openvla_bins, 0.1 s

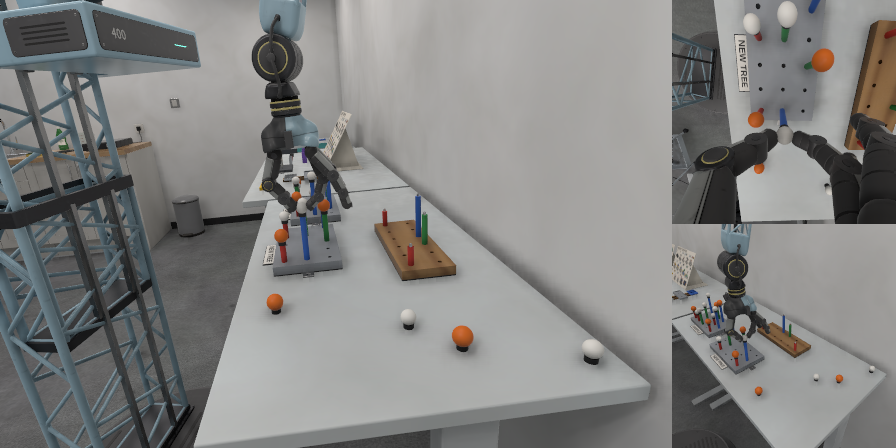R -75 -47 808, 12 94 33, 99 -13 3, 17, tips 0 -20 174, 30 95 176, 0 20 177, -30 95 176. Camera 364, -8 -94 -32

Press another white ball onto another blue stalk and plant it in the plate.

128 128 128 128 128 128 27 128 128 128 128 128 128 128 128 128 128 128 128
